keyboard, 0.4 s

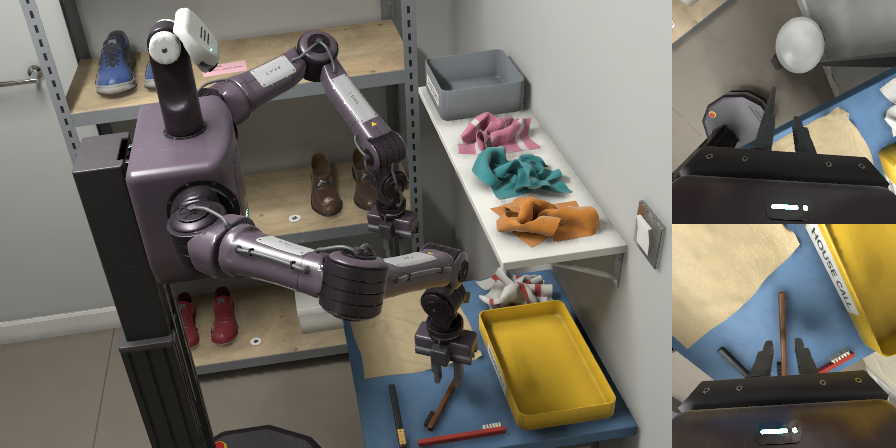R 117 1153 1101, 3 100 0, 91 -3 -41, 30. L 42 1135 1493, 5 100 0, 88 -4 -47, 25. Base. Camera 1207, -5 57 82, 100 9 0

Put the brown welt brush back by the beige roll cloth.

R> a3 f7 s6 e2 j1 L> a29 r1 w13 i1 e16 j2
